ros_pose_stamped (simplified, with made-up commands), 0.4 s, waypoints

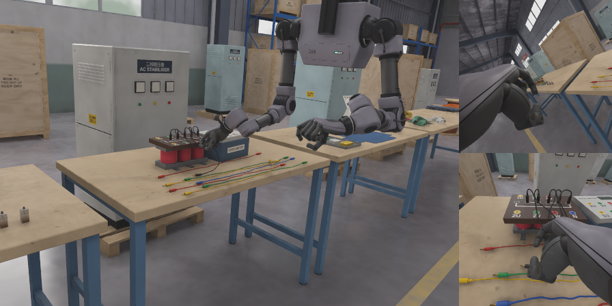R 409 -379 129, 48 -17 -86, -42 -91 -6, 10, tips 15 29 108, 22 64 109, 5 44 75, -11 41 66, -27 38 59. L 510 172 283, 42 -43 -80, -61 52 -60, 10, tips 16 -29 108, 22 -63 109, 5 -44 74, -11 -40 66, -27 -38 59. Base. Camera 1579 744 552, -74 -62 -26, -65 76 7
right_pose: {position: {x: 0.4093, y: -0.3786, z: 0.1289}, orientation: {x: 0.941, y: -0.215, z: 0.261, w: 0.029}}
right_gripper: {position: 0.0101}
right_thumb: {thumb_x: 0.0153, thumb_y: 0.0286, thumb_z: 0.1081}
right_index: {index_x: 0.0224, index_y: 0.0635, index_z: 0.1093}
right_middle: {middle_x: 0.0050, middle_y: 0.0438, middle_z: 0.0747}
right_ring: {ring_x: -0.0113, ring_y: 0.0406, ring_z: 0.0664}
right_little: {little_x: -0.0271, little_y: 0.0377, little_z: 0.0593}
left_pose: {position: {x: 0.5101, y: 0.1724, z: 0.2831}, orientation: {x: -0.392, y: 0.864, z: -0.298, w: 0.110}}
left_gripper: {position: 0.0096}
left_thumb: {thumb_x: 0.0155, thumb_y: -0.0289, thumb_z: 0.1083}
left_index: {index_x: 0.0224, index_y: -0.0634, index_z: 0.1094}
left_middle: {middle_x: 0.0050, middle_y: -0.0436, middle_z: 0.0743}
left_ring: {ring_x: -0.0113, ring_y: -0.0404, ring_z: 0.0660}
left_little: {little_x: -0.0271, little_y: -0.0377, little_z: 0.0594}
base: {forward: 0.0000, left: 0.0000, turn_left: 0.000}

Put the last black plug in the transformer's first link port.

right_pose: {position: {x: 0.4092, y: -0.3785, z: 0.0243}, orientation: {x: 0.942, y: -0.222, z: 0.253, w: -0.002}}
right_gripper: {position: 0.0106}
right_thumb: {thumb_x: 0.0153, thumb_y: 0.0287, thumb_z: 0.1081}
right_index: {index_x: 0.0225, index_y: 0.0635, index_z: 0.1093}
right_middle: {middle_x: 0.0050, middle_y: 0.0433, middle_z: 0.0751}
right_ring: {ring_x: -0.0116, ring_y: 0.0405, ring_z: 0.0665}
right_little: {little_x: -0.0273, little_y: 0.0376, little_z: 0.0593}
left_gripper: {position: 0.0106}
left_thumb: {thumb_x: 0.0156, thumb_y: -0.0289, thumb_z: 0.1083}
left_index: {index_x: 0.0225, index_y: -0.0634, index_z: 0.1094}
left_middle: {middle_x: 0.0050, middle_y: -0.0436, middle_z: 0.0749}
left_ring: {ring_x: -0.0113, ring_y: -0.0403, ring_z: 0.0663}
left_little: {little_x: -0.0270, little_y: -0.0378, little_z: 0.0587}
